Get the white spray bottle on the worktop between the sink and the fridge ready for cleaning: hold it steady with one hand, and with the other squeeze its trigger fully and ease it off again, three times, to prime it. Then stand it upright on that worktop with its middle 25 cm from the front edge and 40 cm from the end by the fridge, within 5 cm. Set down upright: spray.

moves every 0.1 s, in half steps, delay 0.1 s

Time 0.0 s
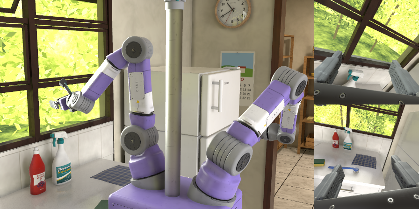C510 R580597627413507549544465583094e613537552 L396565634444507583578470555094e483510571

hold
L498504505498502501500
L495508510494508502497
L491516522488514502500
L486526531482520502500
L484532538478524504500
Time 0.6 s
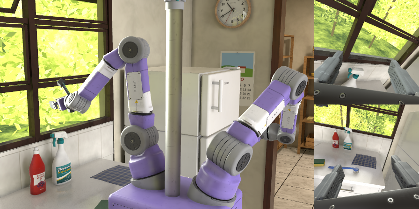C510 R580597627413507549544465583094e613537552 L395568638452513587583476550091e477511574

L483534540477528506495
L483534540477528506500
L482536538476528504500
L482534538476528504500
L482534538476528504496
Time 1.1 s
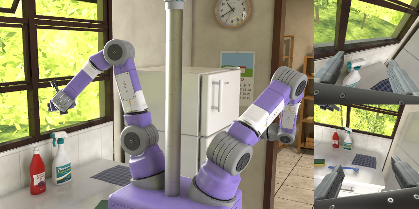C510 R580597627413507549544465583094e613537552 L390577649474531592595489530086e463514581

L482534538476528504500
L482536538477526506500
L482536538477526506500
L483534536476528504495
L481534535474528505500
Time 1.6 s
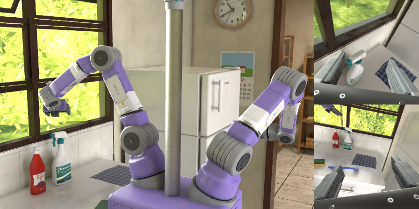C510 R580597627413507549544465583094e613537552 L386586658493548588600497509077e453519587

L481534535475526507500
L481534537477526506500
L481534537476528504496
L481534535476528504500
L481534535477528506500
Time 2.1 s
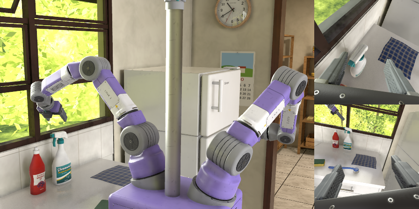C510 R580597627413507549544465583094e613537552 L381595668512567574599501483073e440529596

L480534533479526506500
L481532530479524506497
L484526525482520504500
L490516519488514502500
L493508509494508502500
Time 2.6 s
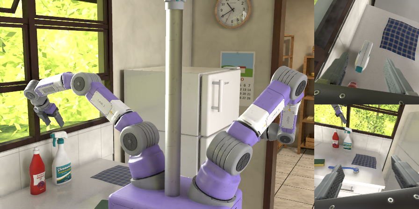C510 R580597628413507549544465583094e613537552 L376604675523580555592500461070e428548608

L497502503
hold
L500500500500500500500
hold
hold
L502508506
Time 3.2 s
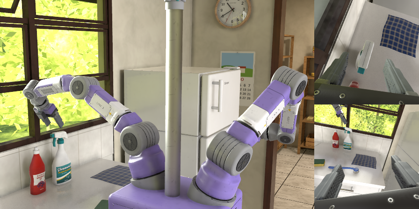C510 R580597627413507549544465583094e613537552 L376604676524581554591500459070e427549608

L507520512
L513536523
L515548531
L516552532
L514550533
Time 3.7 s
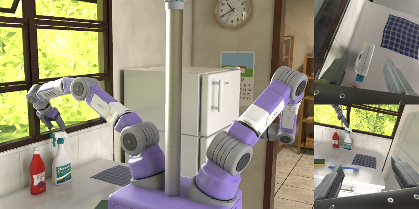C510 R580597627413507549544465583094e613537552 L378611680524581554591500459070e427551611

L513544529
L510536522
L507522514
hold
hold
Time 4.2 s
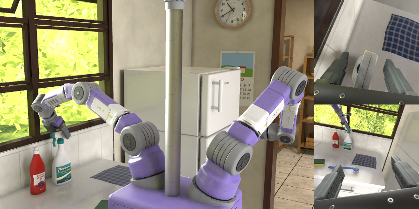C510 R580597627413507549544465583094e613537552 L381622687524581554591500459070e427556615

L499498498500500500460
L500500500500500500460
L500500500500500500460
hold
hold
L500500500500500500460
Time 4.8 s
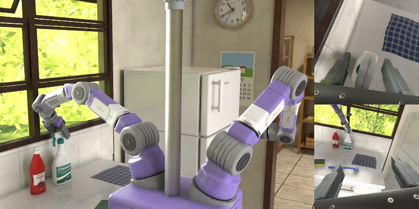C510 R580597627413507549544465583094e613537552 L381621687524581554591500459056e428556615

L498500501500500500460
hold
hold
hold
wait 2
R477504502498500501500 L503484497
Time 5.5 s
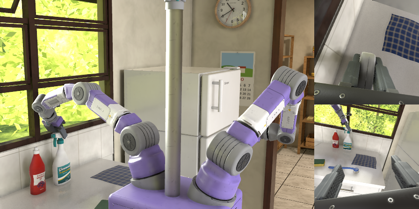C510 R580597627413507549544465583094e613537552 L381621687524581554591500459028e427556615

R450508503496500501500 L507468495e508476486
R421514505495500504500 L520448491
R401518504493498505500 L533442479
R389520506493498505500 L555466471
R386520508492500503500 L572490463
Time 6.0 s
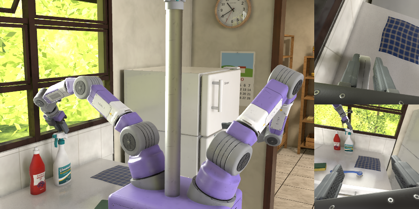C510 R565600628413506549545469584094e610537555 L385613685523581554592500460030e431547612

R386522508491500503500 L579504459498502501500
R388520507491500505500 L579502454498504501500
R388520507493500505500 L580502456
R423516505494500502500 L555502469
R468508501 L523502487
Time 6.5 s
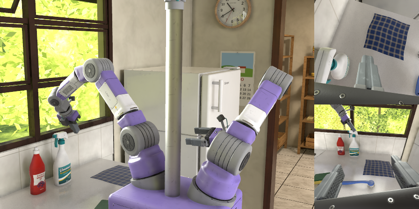C510 R534605631412506548545477586094e605539566 L405612674524581554591501458000e443529602

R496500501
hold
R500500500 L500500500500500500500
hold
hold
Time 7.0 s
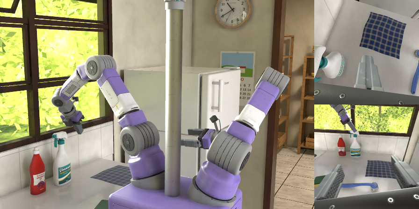C510 R530606631412507548545478586094e604540568 L408612672524581553591500458000e445528600

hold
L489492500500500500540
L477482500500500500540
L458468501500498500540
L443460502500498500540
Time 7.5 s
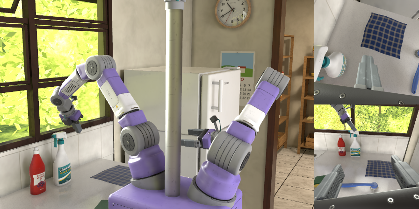C510 R530606631412507548545478586094e604540568 L405610672524581553591501458000e444528600

L428462501500498500540
L420474502500496500536
L420492502
L427506503
L446512503502498499500
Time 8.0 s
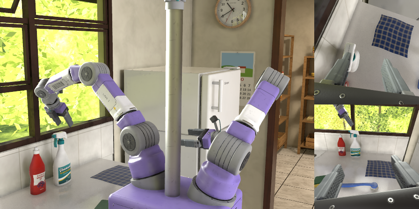C510 R530606631412507548545478586094e604540568 L387602673523581554592500460062e436536605

L464510500
L483504500500498500500
hold
L500500500
hold
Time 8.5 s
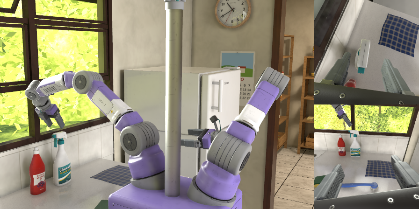C510 R530606631412507548545478586094e604540568 L378604673523581554592500461062e431544607

L499502503
L502512510
L503526520
L507540530
L509548535
L511550536
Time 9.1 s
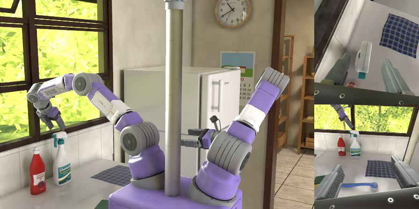C510 R530606631412507548545478586094e604540568 L379609676523581554592500461062e430546609

L512546534
L512540527
L509532520
L504516511
L501504504
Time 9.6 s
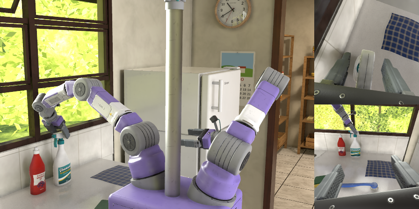C510 R530606631412507548545478586094e604540568 L382621685523581554592500461062e429552614

hold
L500500500500500500460
L500500500500500500460
L500500500500500500460
L500500500
L500500500500500500460
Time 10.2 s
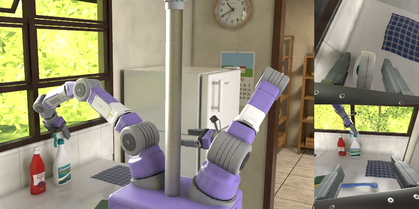C510 R530606631412507548545478586094e604540568 L382621685522581554592500461058e429552614

L500500500500500500460
L500500500500500500470
hold
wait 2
R479504501498498501494 L504486499
R453510505496498501500 L507470495
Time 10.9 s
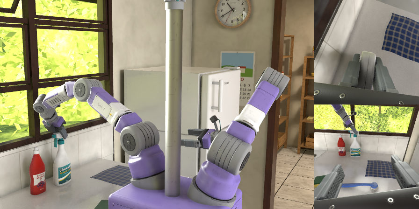C510 R530606631412507548545478586094e604540568 L382621685522581554592500461028e429552614

R422514509495498504500 L518448491
R405516509493496505500 L532442482
R395518511491494505500 L551454471
R392520512491496503500 L567478463
R389520511491496503500 L578492457
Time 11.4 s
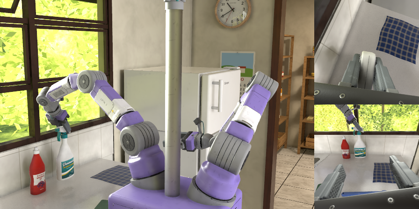C510 R510610633410506544543485589088e596545580 L389612682522581554592501462028e435541610

R389520511491496505500 L580496458499500498500
R392520512491496505500 L578496457
R392520512492496503500 L579496459499500498500
R390518515492496503500 L578498457
R391518516493496505500 L579498459499498498500
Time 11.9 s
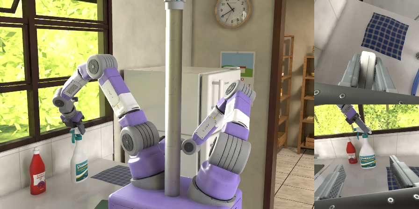C510 R477616637408506539539494592088e575557596 L411612670521581555593501462028e449523596

R394520526493498505500 L577498459
R402520529494498502500 L577496459
R425516527 L575496460
R447510519498500501500 L569496462
R474504511 L555496469
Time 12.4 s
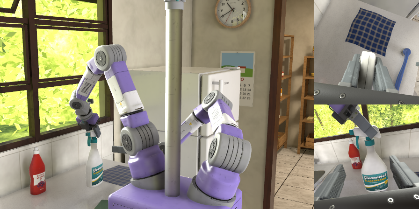C510 R454620643407505536536500593088e559566601 L429613660521581555593501464028e457517586

L537496480
L517496489
hold
R500500500
hold
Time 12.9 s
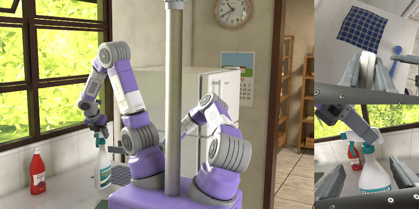C510 R451621644407505536537500593088e557568602 L438613656521581554593500463028e461515581

R498500501
R485500505
R468500512
R450502516
R442504521
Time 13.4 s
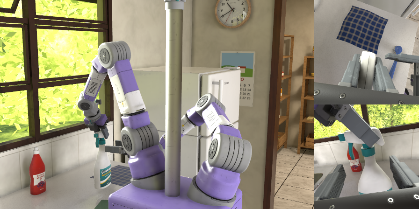C510 R444621647407505536536500593088e551570602 L438613656521581554593500463028e461515581

R438502523
R442502521
R453502517
R464502513
R481500507
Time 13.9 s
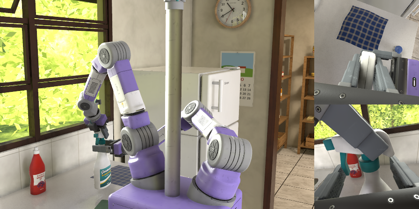C510 R430622652407505536536500593088e540577602 L438613656521581554593500463028e461515581

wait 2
R502500499500500500460
R500500500500500500460
R500500500500500500460
hold
R501500497500500500460
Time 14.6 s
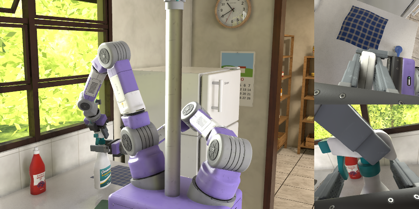C510 R429622652407505536536500593079e539577602 L438613656522581555593500463028e461515581

R503500503500500500469
hold
hold
hold
hold
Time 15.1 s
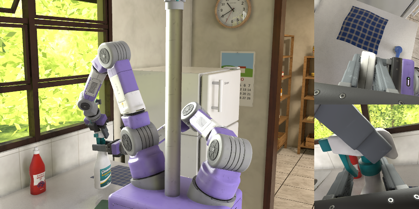C510 R429622652407505536536500593054e539577602 L438612656521581554593500463028e461515581

hold
hold
R502496499500500500531
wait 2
L499498498
R504500505
hold
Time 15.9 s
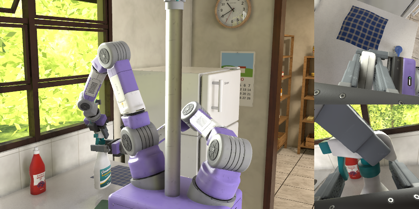C510 R430622653407505536536500593085e539577602 L438613656521581554593500463028e461515581

hold
hold
R499500498500500500460
R499500498500500500460
R499500498500500500460
hold
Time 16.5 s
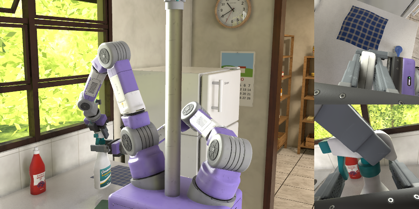C510 R429622652407505536536500593078e539577602 L438613656521581555593500463028e461515581

R503500503500502500469
hold
hold
hold
R502498499500500500530
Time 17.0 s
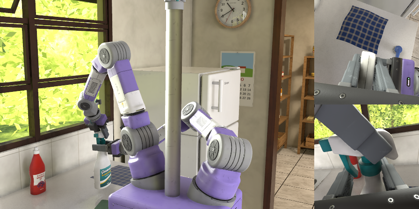C510 R429622652407506536536499593054e539577602 L438613656522581554593500463028e461515581

hold
hold
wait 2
R504500505 L498498494498498501500
hold
hold
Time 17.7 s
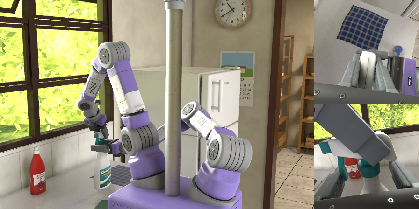C510 R430622653407505537537499593084e539577602 L438613656521581554593500464028e461515581

R499500498498500501460
R499500498498500501460
R502500499500500500460
R502500499500500500460
hold
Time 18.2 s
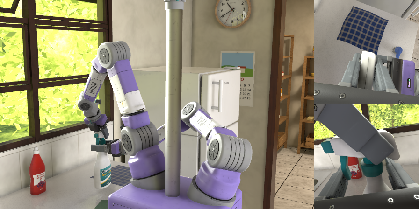C510 R429622652407506536536500593060e539577602 L438613656521581555593500464028e461515581

hold
hold
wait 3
R502498499500500500534
hold
hold
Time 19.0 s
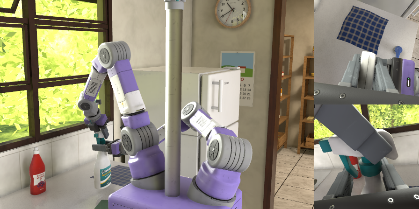C510 R429622652407506536536500593054e539577602 L438613656521581555593500464028e461515581

hold
R504500505
hold
hold
hold
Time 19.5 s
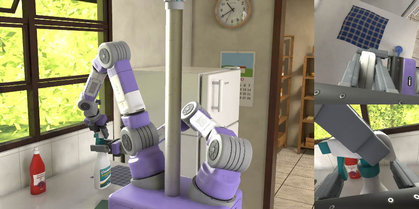C510 R430622653407506537537500593088e539577602 L438613656521581555593500464028e461515581

hold
hold
hold
R501500497
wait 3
R516498492
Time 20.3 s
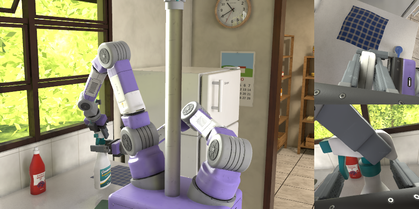C510 R430622652407506536536500593088e539577602 L438613656521581555593500464028e461515581

R537496484
R562494477
R578492469 L501496497
R591488464 L501508497
R595484463 L501522497
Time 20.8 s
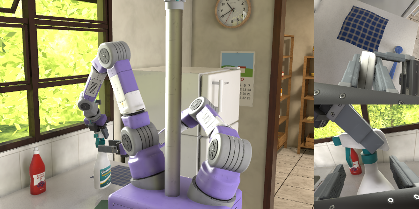C510 R441621648407506537537500593088e549571602 L438613656521581555593500464028e461515581

R593482462 L501530497
R587482464 L501528497
R569484473 L499522498
R546488481 L501514497
R522494490 L499506496
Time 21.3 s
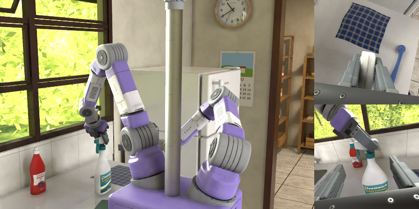C510 R464617639407506537537500593088e568560599 L438620656521581555593500464028e458517585

L499504498500500500534
hold
hold
hold
hold
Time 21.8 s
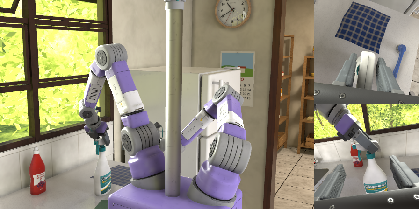C510 R467616638407506537537500593088e570559598 L438621656521581555593500464054e457517586

hold
hold
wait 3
R501500502
hold
hold
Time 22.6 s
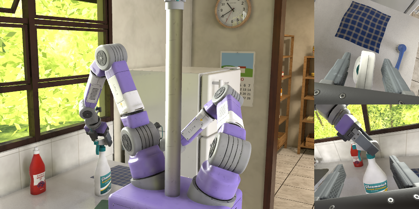C510 R467616638407506536537500593088e570559598 L438621656521581555593500464062e457517586

hold
L497486491
L492468479
L488448466e531482461
L484436455e541482455
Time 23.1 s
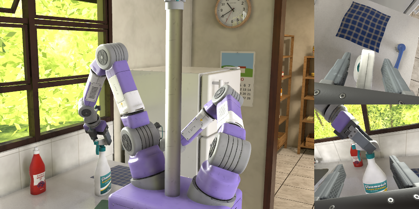C510 R467616638407506536536500593088e570559598 L437617653521581555593500464062e460515581

L480430452
L483430453
L484444463
L489464476
L496484489
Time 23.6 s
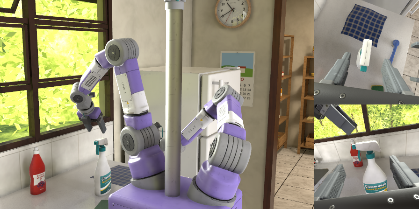C510 R467616638407506536536500593088e570559598 L433601642521581555593501464062e469512572

L499494496
L500500500
hold
hold
hold
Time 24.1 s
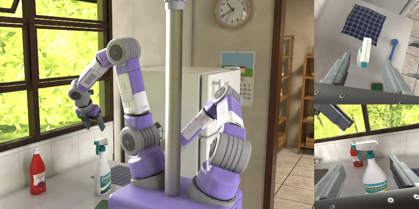C510 R467616638407506536536500593088e570559598 L432599641521581555593500464062e470512571

hold
hold
hold
hold
hold
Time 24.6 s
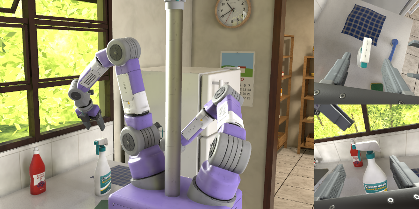C510 R467616638407506536536500593088e570559598 L432599641521581555593500464062e470512571

done
